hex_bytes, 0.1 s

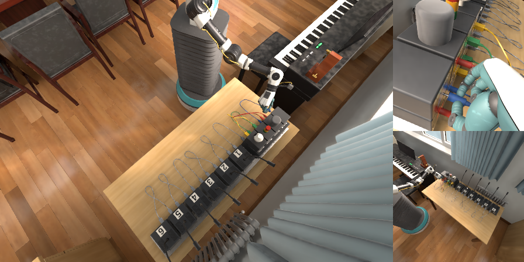R 457 1085 538, 30 90 -30, -71 0 -70, 1, tips 18 35 106, 18 57 108, 7 45 62, -10 43 55, -22 42 51. Base. Camera 1199, 0 94 35, 100 0 0

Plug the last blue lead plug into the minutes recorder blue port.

8117F980C800800800FFF800800800800800800800800800800800800800800800800800800
